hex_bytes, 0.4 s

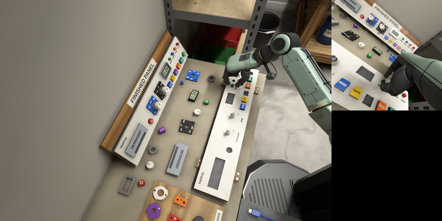R 215 742 565, -2 100 0, -93 -2 37, 9, tips 20 36 149, 21 75 150, 8 54 76, -13 51 68. Camera 1646, -9 85 51, 99 10 0

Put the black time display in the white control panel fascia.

91A9DF77081A803839D137F977C8007F98908008017D787A8017F1860
